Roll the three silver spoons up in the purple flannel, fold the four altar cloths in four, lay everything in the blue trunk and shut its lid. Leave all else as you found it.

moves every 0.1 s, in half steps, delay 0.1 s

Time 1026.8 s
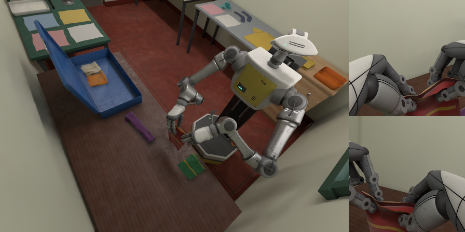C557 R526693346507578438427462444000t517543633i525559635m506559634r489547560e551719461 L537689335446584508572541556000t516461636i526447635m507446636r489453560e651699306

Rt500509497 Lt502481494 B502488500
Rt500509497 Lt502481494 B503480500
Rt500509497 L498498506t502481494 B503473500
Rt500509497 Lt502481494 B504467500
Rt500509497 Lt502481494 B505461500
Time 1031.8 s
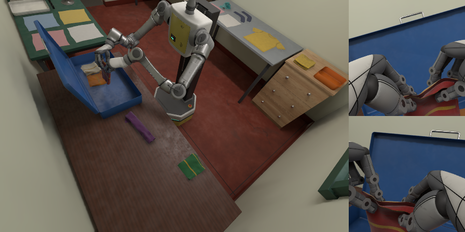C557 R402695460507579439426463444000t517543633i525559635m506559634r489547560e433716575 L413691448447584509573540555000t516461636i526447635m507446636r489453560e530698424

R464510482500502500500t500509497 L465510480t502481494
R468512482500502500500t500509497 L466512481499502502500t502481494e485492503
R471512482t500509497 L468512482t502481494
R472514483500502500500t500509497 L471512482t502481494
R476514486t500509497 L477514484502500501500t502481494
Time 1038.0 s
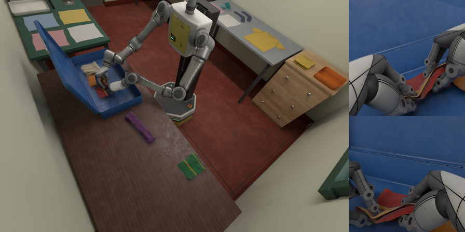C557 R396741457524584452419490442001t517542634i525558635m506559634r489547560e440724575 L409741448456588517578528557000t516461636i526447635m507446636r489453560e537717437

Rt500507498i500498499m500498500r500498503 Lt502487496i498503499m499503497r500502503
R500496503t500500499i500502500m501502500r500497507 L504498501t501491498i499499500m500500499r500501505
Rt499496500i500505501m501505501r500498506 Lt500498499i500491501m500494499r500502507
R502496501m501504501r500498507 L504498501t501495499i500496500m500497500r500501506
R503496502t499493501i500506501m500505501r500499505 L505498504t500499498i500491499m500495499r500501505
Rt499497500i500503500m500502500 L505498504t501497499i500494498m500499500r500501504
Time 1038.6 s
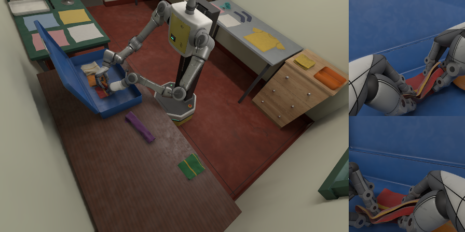C557 R396741458524584452419490442008t517538634i525563636m507563635r489543569e440724576 L409741448456588517578528557001t517459635i525444636m507441636r489455568e538717437

R505496504t499495500i500505500m500505500 L505496504501500498500t500501499i500491497m500497500
R506496502501500498500t500499500i500501500m500501500 Li501498500m500499500
Rt499496500i500504500m500504500 L505496504502502497500t499506500i500497501m500496500
R505496504t500498500i500502500m500502500 L505498504m500496500
R506498505501500498500t499495500i500505500m500505500 L505498504502500497500t499507500i500495500m500493500
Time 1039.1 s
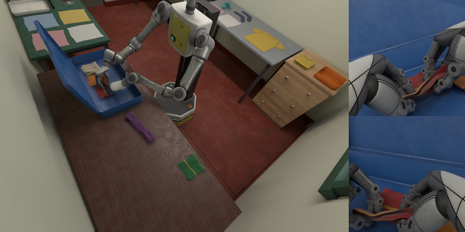C557 R397741458525584452419491442019t516533634i525568636m507568635r489543571e440724576 L410741448458589518578525557009t517462634i526436635m507437635r489456571e538717436

R506498505t500499500i500502500m500502500 L505498504502500497500t500503500i500498500m500498500
R506498505501500498500t499496500i500504500m500504500 L505496504504500495500t499504500i500496500m500496500
R506496505502500497500t500499500i500502500m500502500 L506496505502500494500
R508496506t499496500i500504500m500504500 L508496506502500494500t499506500i500495500m500494500
R509496507502500497500 L509498507504500495500t499507500i500493500m500493500
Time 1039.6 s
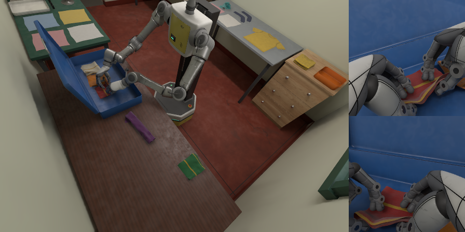C557 R398740459526585453419493442028t515529634i525573636m507573635r489543571e440724577 L412741449462590520579521557021t516468634i525430635m507431635r489456571e537715435

R514498508504500495500 L513498510506500492500
R517496511505500494500 L517496511507500491500i500497500
R517498514506498492500 L519496512509500489500e496484486
R519496515506498492500 L519496512509500489500
R522496515506500492500 L519496515506500489500
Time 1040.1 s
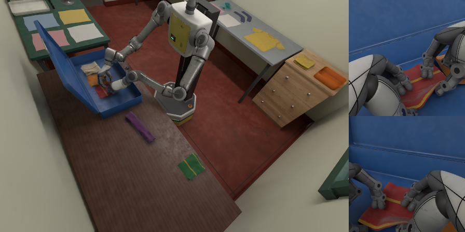C557 R402740462531585457419499441033t515526634i525575636m507575635r489543571e440724578 L415741452469591526580511558033t515474634i525424635m507424635r489456571e538713433

R522496515505500494500 L519494515506500489500
R520494513504500495500 L520494513
R517492514502500497500 L519492512504500495500
R519486512 L519488512
R516480512t500499500i500501500m500501500 L515478510
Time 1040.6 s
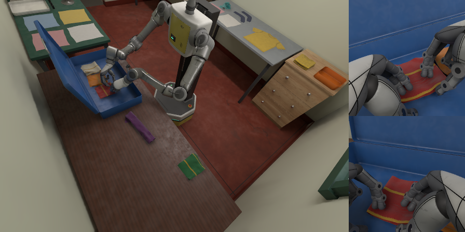C557 R407739466534585460419505442033t515526634i525575636m507575635r489543571e441725580 L420740455474592530581504559033t515474634i525424635m507424635r489456571e539713432

R511470509 L513470510
R508462506t500498500i500501500m500501500 L507462508t500502500i500498500m500498500
R504456501499500502500i500501500m500501500 L503458505499500502500
R502452501496500505500t500498500i500502500m500502500 L503452502498500503500t500503500i500498500m500498500
R503444502494500508500t500498500 L502444501495500506500
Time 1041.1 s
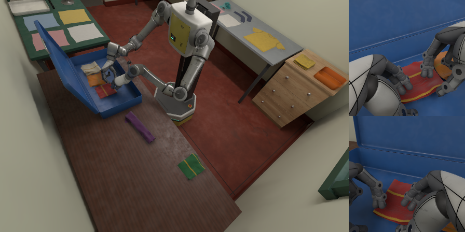C557 R409730467534585459419504442036t514524634i525577636m507577635r489543571e439723580 L422731457474592529581504559037t514476634i525423635m507422635r489456571e538710430

R503436502491500511500i500502500 L502434501494500508500t500502500i500498500m500498500e491478485
R503430502490498513500t500498500i500502500m500502500 L503428502493500509500t500502500e491474483
R504424501490498515500e480482500 L503424502491500511500t500502500i500497500m500497500e490474484
R506418502489500517500t500498500i500502500m500503500 L503418502492502514500t500502500e488474486
R505424504488500516500t500498500 L503424502490500513500
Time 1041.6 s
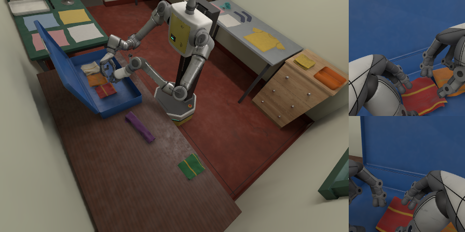C557 R409713467524585452420490441041t514522634i525580636m507580635r489543571e435720580 L422713457466591523580515558043t514479634i525420635m507419635r489456571e536704426

R503454502 L503452502494500508500
hold
R500498500500500500500
hold
hold
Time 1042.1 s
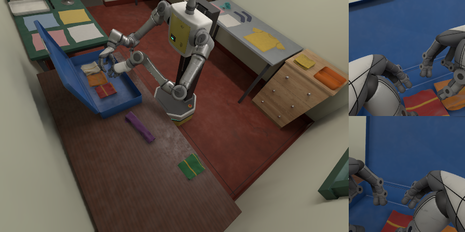C557 R409705467519584449420483442044t514521634i525581636m507582635r489543571e434719579 L422705457462590520579521557044t514479634i525419635m507419635r489456571e535702425

hold
B500503500
B499509501
B498517503
B497525505
R508498496 B496534506
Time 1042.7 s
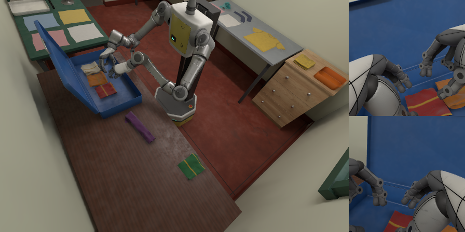C557 R412705463520583449421483442044t514521634i525581636m507582635r489543571e438719574 L426705453462590520579521558044t514479634i525419635m507419635r489456571e540703420

B495542507
B494548508
B494554509
B493559510
B492564511
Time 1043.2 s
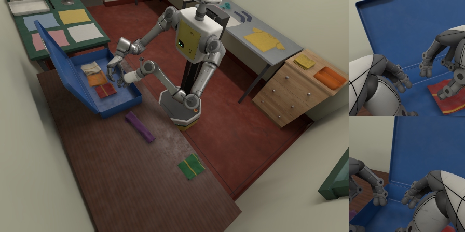C557 R432705442521584449422483439044t514521634i525581636m507582635r489543571e456719552 L446705432461590519577521560044t514479634i525419635m507419635r489456571e562703401

B491568512
B491571512
B491572512
B491573512
B491573513
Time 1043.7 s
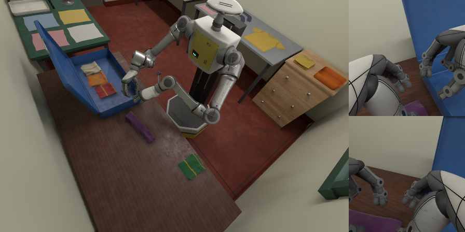C557 R464705410523584450425483436044t514521634i525581636m507582635r489543571e482719521 L477705401460590517575521563044t514479634i525419635m507419635r489456571e595703376

B491572513
B492570512
B492567511
B492563511
B493558510
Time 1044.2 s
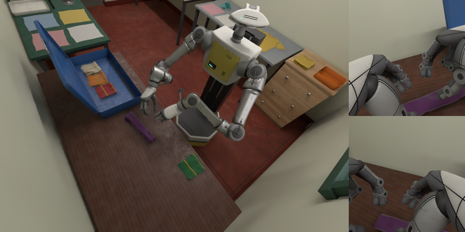C557 R496705380525584452428483433044t514521634i525581636m507582635r489543571e509719492 L510706372460590516572521567044t514479634i525419635m507419635r489456571e629703352

B494552509
B495546508
B495539507
B496531505
B497523504
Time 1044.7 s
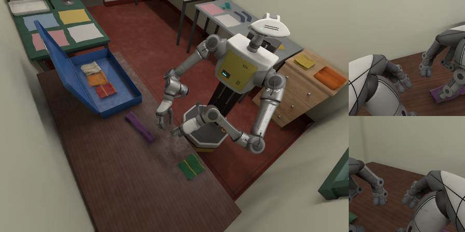C557 R519705360527584452430483431044t514521634i525581636m507582635r489543571e527719474 L533706352459590515570521569044t514479634i525419635m507419635r489456571e650703337

B499515502
hold
hold
hold
hold
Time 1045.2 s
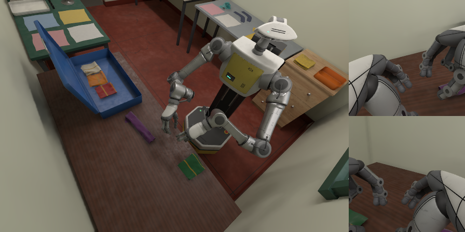C557 R523705357527584452430483430044t514521634i525581636m507582635r489543571e530719472 L537706349459590514569521569044t514479634i525419635m507419635r489456571e654703335

hold
hold
hold
hold
R523500493499504502500t500499500i500501500 L523500487497502498500t500502500i500499500m500499500
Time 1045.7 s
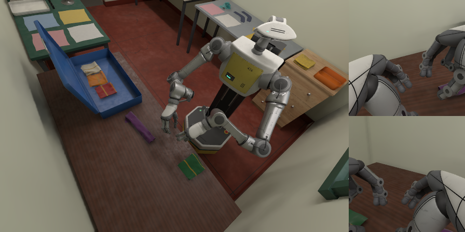C557 R523705357527584452430483430044t514521634i525581636m507582635r489543571e530719472 L538705349459590514569521569044t514479634i525419635m507419635r489456571e654703335

R546502483499506502500m500501500 L544502473495504496500i500498500m500498500
R561504477499506502500t499496500i500504500m500503500 L556504465492506497500t499504500i500497500m500497500
R559506477497506500500t500499500i500501500m500501500 L554506466492506497500t500502500i500498500m500498500
R555510479496506502500t499496500i500504500m500504500 L550508468494504495500t499504500i500496500m500497500
R553512481496506502500t500499500i500501500m500501500 L549510470494502495500t500501500i500498500m500499500
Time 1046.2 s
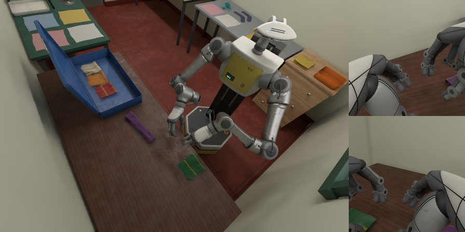C557 R535707352524583450427481434049t513518634i525584636m507584635r489543571e539724465 L549707341462592511573522565050t513483634i526416635m507416635r489456571e667701331

R552514480496506502500t499496500i500504500m499504500 L548514472491502495500t499504500i500496500m500496500e554488486
R552516480496504502500t500499500i500501500m499501500 L548516472491502495500t500501500i500499500m500499500
R550518481496504502500t499496500i500504500m500504500e531514486 L547518473491502495500t499504500i500496500m500496500
R549518483494502501500t500499500i500501500m500501500e519508492 L545520475491502495500t500501500i500499500m500499500
R548520482494502501500t499496500i500504500m500504500e516506492 L543518475491502495500t499504500i500496500m500496500
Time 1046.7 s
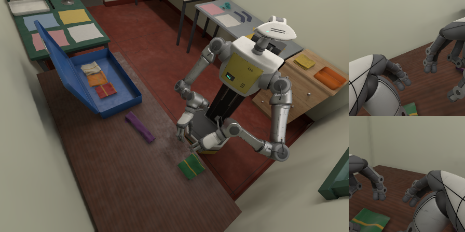C557 R548711346520582446424478438057t513514634i525588636m507588635r489543571e547728461 L561712333466594505575524562059t512487634i526411635m507412635r489456571e681699329

R546522480494502501500t500499500i500501500m500501500e511504493 L543520475491500495500t500501500i500499500m500499500
R545522482493500502500t499496500i500504500m500504500e501498496 L543522475491500495500t499504500i500496500m500496500
R544522483493500502500t500498500i500501500m500501500e492494497 L541522477490500497500t500501500i500499500m500499500
R542524482492500501500t499495500i500504500m500504500e491492498 L540524478490500497500t499504500i500496500m500496500
R542530482492498501500t500498500i500501500m500501500e494496498 L540530478487498497500t500501500i500499500m500499500
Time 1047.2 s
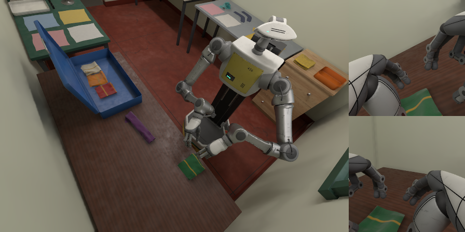C557 R560717340518579441424473441064t512510634i525591636m507591635r489543571e548727460 L572718326469595497576527560065t512490634i526408635m507408635r489456571e694698329

R539536483492498501500t499496500i500505500m500504500e509506502 L539534480487498497500t499504500i500496500m500496500
R538538484490498500500t500498500i500502500m500502500e513510503 L538540481486496499500t500501500i500499500m500499500
R538540484487496500500t499495500i500505500m500505500e519514505 L536542483486496499500t499504500i500496500m500496500
R536540487489496501500t499493500i500507500m500507500e525518507 L532542485487494500500t499507500i500494500m500493500
R522524492493496499500t499492500i500508500m500508500 L520524490492496501500t499508500i500492500m500492500
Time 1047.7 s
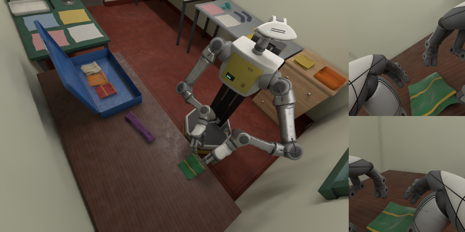C557 R570727335518574435426467442076t511505634i526597636m507597636r489543571e552730461 L583728320471594484575533558074t511494634i526403635m507404635r489456571e705703335

R508508499 L508508499t499506500
hold
hold
hold
hold
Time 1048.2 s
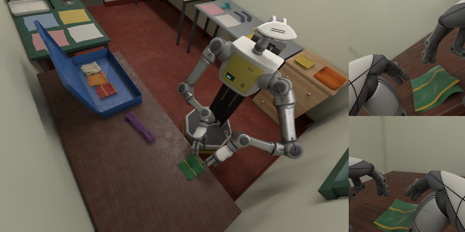C557 R572729334520572434426466441089t510498634i526604636m507603635r489543571e553731461 L584730318471594482574534558089t510502634i526397635m507397635r489456571e706703336

R494514495 L492514497
R487530487499502502500 L485530493
R486538486 L482538491
R487534487 L483534492498500499500
R491530493 L489530494
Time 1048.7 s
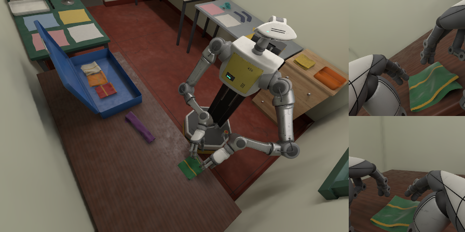C557 R569736331519572433426465442089t510498634i526604636m507603635r489543571e555732461 L581737316471594482574534558089t510502634i526397635m507397635r489456571e703707337

R492526497e500500500 L492526497
R496524499 L496524499
R497522500 L499522502
R500520503 L500518503
R500516503 L500516503
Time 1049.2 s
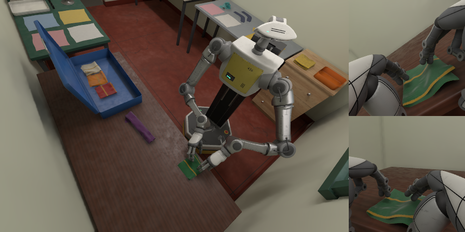C557 R568743330519572433426465442089t510498634i526604636m507603635r489543571e556733462 L580744315471594481574534558089t510502634i526397635m507397635r489456571e702711340

R500516503 L499516502
R499514502 L499514502
R502510501 L500510503
R500508503 L500508503
R500506503 L502506501
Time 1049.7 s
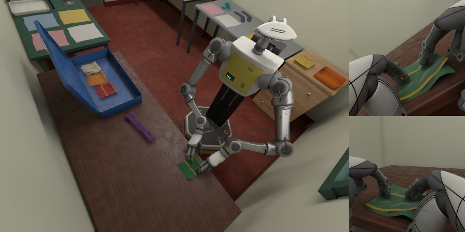C557 R568747330518572433426465442089t510498634i526604636m507603635r489543571e558734463 L580748315471594481574534558089t510502634i526397635m507397635r489456571e702713342

R500504503 L502504501
R500502503 L500502503
R500502503m500499500 L501500506i500501500m500501500
R502502504i500501500m500499500 L502500504t500498500i500502500
R503502505499500502500t500504500i500499500m500497500r500500499 L503500505499500502500t500494501i500504501m500504500r500500498
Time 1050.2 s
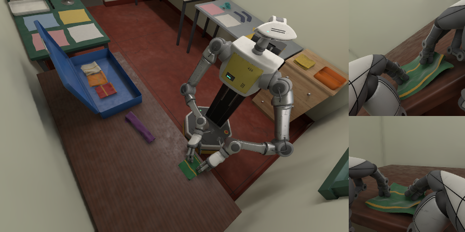C557 R568748330518572433426465442089t510498634i526604636m507604635r489543571e558735463 L580749316471594481574534558088t510501634i526398635m507397635r489456571e702714342

R507502508498500503500t500499500i500500499m500499500r500500501 L507502508498500503500t500499500i500502500m500503500r500500501e509504507
R513502510495500506500t500502500i500497500m499495500 L511502511495500506500t500497500i500503500m500504500r500500501e516508512
R514502511494500508500t500502500i500496500r500500501 L516502512494500508500t500499499m500504500
R514504514493500509500i500495500m500495500 L516502515493500509500t500498499i500504500m500505500
R514504514491500511500t500502500i500496500m500495500 L514504514491500511500t500497500
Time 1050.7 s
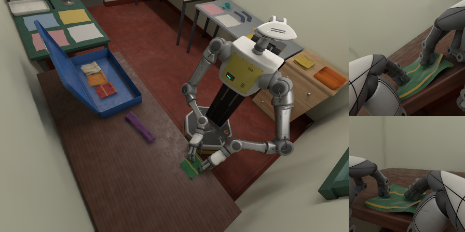C557 R571749332514570430428458444082t511502634i525599636m507601635r489543572e562737466 L583749318466591477572541556079t511497634i526402635m507401635r489456572e707717347

R514504514490500510500t500502500i500496500m500495500e512510514 L514504514490500513500
R511502511490500510500i500496500m500495500e510508513 L511502511491500511500t500492500i500504500m500504500r500500498
R510504510491500511500t500502499i500496500m500495500 L510502510491500511500t500498500i500503500m500503500r500501500
R508504509491500511500t500502499i500497500m500496500 L508502509491500511500t500501500i500500499m500501500
R507504508490500510500t501503500i500497500m500496500 L508504509491500511500t500497500i500503500m500503500r501500500
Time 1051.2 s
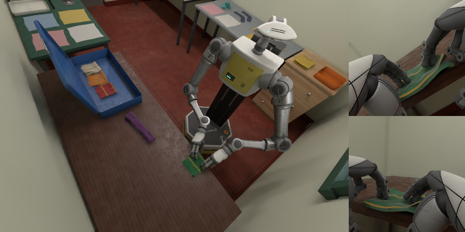C557 R574749334507565425433447448073t511505634i525593636m507595635r489543571e565739469 L586750320457585470567552553070t512492634i526406635m507405635r489457571e712723356

R508504506490500510500t501505500 L507502508490500513500t500499500i500502500m500501500r500499500
R508504506490500510500t501506500i500497500m500496500 L507502508490500513500t501496500i500504500m500505500
R507504508489498511500 L507502508490500513500t500499500i500502500m500501500
R505504507489498511500m499498500 L508502506490500513500t500494500i500504500m500503500r500500499
R503504505490500513500t500507500i500496500m499495500r500500498 L505502507489500514500t500499500m500502500r500501500e499534563
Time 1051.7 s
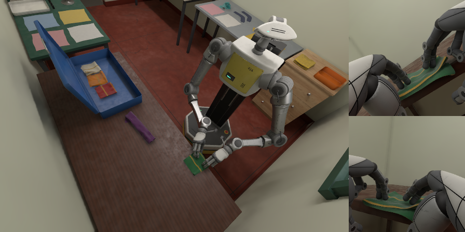C557 R575750335501559419440436453063t512511634i525590636m507591635r489543572e567741472 L587751321448577463561564548063t512489634i526410635m507409635r489456571e714731369

R505504507489500514500t500509500i500495500m500494499r500500497 L505502507489500514500t501496500i500503500m500505500
R503502505489500514500t500512499i500493499m500492499r500500497 L502500507488500516500i500502500m500502500
R503502505487498513500t500507499m500493499r500500497 L503502505488500516500t500492499i500504500m500503499r500499498
R503504505487498513500t500509499i500493499m499491499r500500497 L503504505488500516500t500499500i500502500m500502500r500499500
R502504504489500514500t499495501i500502501m500498501r500500503 L505506504490500513500t500499500m500501500
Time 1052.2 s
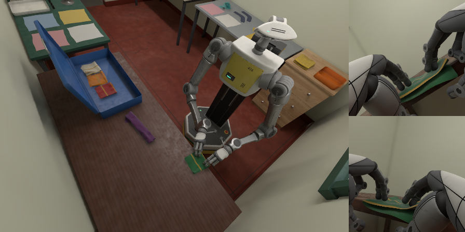C557 R576751336494550413449424460043t514524633i525581635m507586635r489543567e564739471 L588751322438565456551576540051t513482634i526415635m507414635r489456570e707743395

L505508504494500508500t500495500i500503500m500504500r500501500
R502500501 Lt500499500i500500501m500501500r500500501
Lt500501500i500500501m500501500
Rm499498500 Li500499500r500500501
Li500500499m500501500
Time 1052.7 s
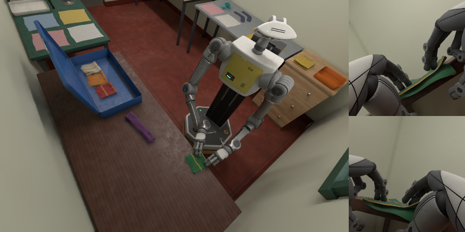C557 R576751336492547412452421462051t513517634i525584636m507586636r489543571e563739470 L588752322436562454548579538051t513482634i526415636m507414635r489456572e696747410

Li500501499
Rm500497499 L499498502
L499498502m499502500
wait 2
R499500502495498506500t500502500i500499500m500499500 L499500502495500506500t500499500m500501500
R499502502489498511500t500506499i500497499m500497499r500500499 L499502502491500511500t500494499i500502500m500503499r500500498
R498502503487500513500t500501500i500498500m500499500r500500501 L498502503490500513500t500499500i500501500m501501500r500500499
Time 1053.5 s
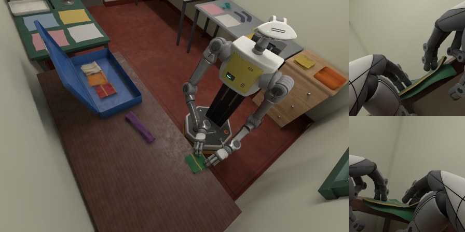C557 R576751336491545411454419464050t513518634i525584636m507585635r489543571e561738469 L588752322434559453546581536051t513482634i526416635m506415635r489457572e686748419

R500500500490498513500t500502500i500497500m500496500 L499500502489498511500t500497500i500504500m501504500r500500501e438498543
R501500498494498508500t500502500i500499500m500499500r500500501 L502500501493498509500t500498500i500501500m500501500r500500501
R500498500496500505500t500508499i500497499m500497499r500500497 L500498500496498505500t500500501
R499496502t500501500i500497500m500498500r500500499 L500498500499500502500t500498500i500503500m500503500e501500496
Rt500503500i500496500m500496500 L499496502t501496500i500504500m500504500e510500490
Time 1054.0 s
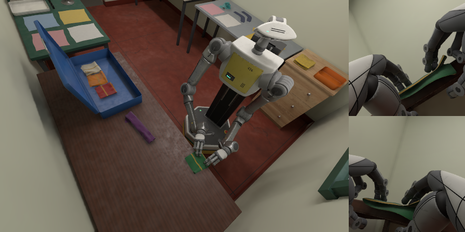C557 R576751336488538408461413469040t514524634i525580635m507582635r489543570e560737467 L587752321430550449540586531045t514479634i526418635m507418635r489457571e678748425

R498494499t500502501i500496501m500496501r500500502 L500494500t501495500i500504500m500504500e511500489
R498494499i500496500m500495500r500500501 L498494499t501496500i500504500m500505500e511502489
R498492499t501503500i500495500m500495500 L498492499t501497500i500504500m500505500e511502489
R499492502t501505500i500495500m500495500 L497490500t501496500i500504500m500505500e511502489
R499490502i500495500m500495500 L499490502i500504500m500505500e510500490
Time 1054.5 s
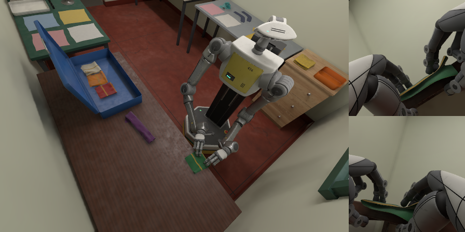C557 R575750335488538408461413469031t515527634i525573635m507577635r489543571e559736467 L587751321430550449540586531033t515473634i526424635m507424635r489457571e681748422

R499492502t501504500i500495500m500495500 L500490500t501497500i500504500m500505500e510500490
R500490500t501504500i500496500m500494500 L500490500t501497500i500504500m500505500e510500490
R500490500t501504500i500496500m500495500 L499492502t501496500i500504500m500505500e509502489
R500492500t501504500i500497500m500494500 L499492502i500504500m500505500e507502491
R499492502t500502499m500498499 L500492503t501497500i500504500m500505500e505500494
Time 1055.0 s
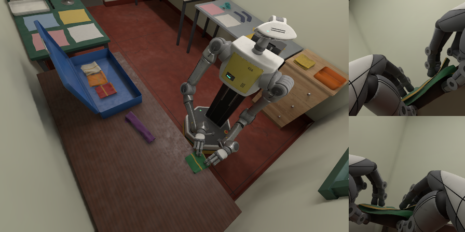C557 R575748335488538408461413469017t516534634i525566636m507569636r489543571e559736467 L587749321430550449540586531021t516468634i526430635m507432635r489457571e684748420

R500492503501500498500t501507498i500496499m500496498r500500498 L502490501t501497500i500504500m500505500e506500492
R500492503t501512497i499493498m499494498r500500497 L502492501501500498500t501496500i500505500m500505500e511500489
R500492503502500497500t501511497r500500497 L500492500502500497500i500505500
R500490500502500497500t500507498r500500497 L499492502504500495500t501496500i500505500m500504500
R500490500504500495500t499501500i500499500m500499500r500500497 L499490502t501496500i500505500m500505500
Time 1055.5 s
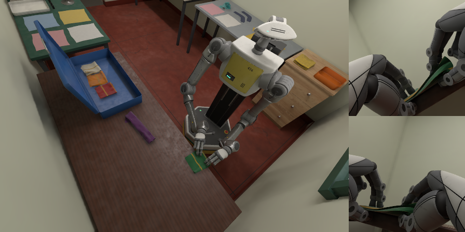C557 R575747335489540409459415468001t518543632i525560634m506562634r489543568e559737468 L586747321431552450541585532009t516463634i526437635m507439635r489457571e688748417

R499492502t499500500r500500497 L502492501502500497500i500505500m500505500
R500494503t499500500r500500497 L502494501t501496500i500505500m500506500
Rt499500500r500501498 Li500505500m500506499
Rt499500500 Lt501495500i500506499m500507499
Rt499500500r500502499 Lt501494500i499506499m500503499
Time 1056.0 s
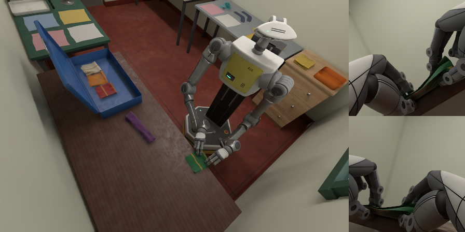C557 R575746335489541410458416466002t517543632i525560634m506562634r489544564e560737469 L587746321432554451543584534001t517461635i526444636m507443637r489457571e691748414

Rt499500500 Lt501495499i499503499m499504498
R499498502501500498500t499500500 Lt501489497i498506498m499508496r500500499
Lt502484494i497508497m499511495r500500497
Lt502481494i497509497m499511495r500500497
Lt502482494r500500497
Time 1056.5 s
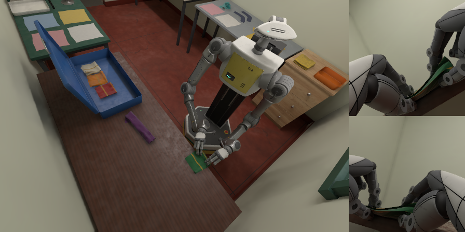C557 R575745335490542410457416466002t517542633i525559634m506562634r489545563e560737469 L587746321432554451542584533000t517461635i526446636m508445637r489457569e691748414

R502500501 Lt502482494r500500497
Lt502482494r500500497
Lt502482494r500500497
Lt502482494r500499497
Lt502482494r500499497
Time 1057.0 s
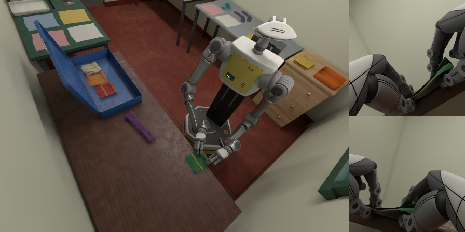C557 R575746335490542410457416466002t517542633i525559634m506562634r489545563e560737469 L587746321432554451542584533000t517461635i526446636m508445637r489457565e691748414

Lt502482494r500499497
Lt502482494
Lt502482494r500499498
R499496502 Lt502482494
L499498502501500498500t502482494r500498499
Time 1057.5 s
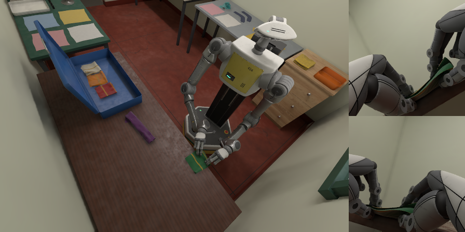C557 R575746335490542410457416466002t517542633i525559634m506562634r489545563e560737469 L587746321432554451542584533000t517461635i526446636m508445637r489455561e691748414

R500494503 L499496502t502482494
R502492501 L502494501501500498500t502482494
R502490501501500498500 L502492501501500498500t502482494
R500490503 L502490501502500497500t502482494
R500490503500500497500 L499490502t502482494
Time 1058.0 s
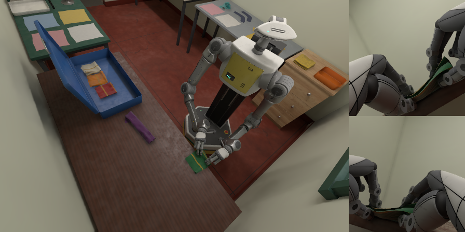C557 R575744335490543410457417465002t517542633i525559634m506562634r489545563e560737469 L587744321433556451544583535000t517460635i526446636m508446637r489453560e694747410

R500488503500500497500 L499488502501500498500t502482494
R500486503501500498500 L499486502500500497500t502482494
R499486502501500498500 L502484501501500496500t502482494
R499484502502500497500 L499484502502500497500t502482494
R497482500 L497482500502500497500t502482494
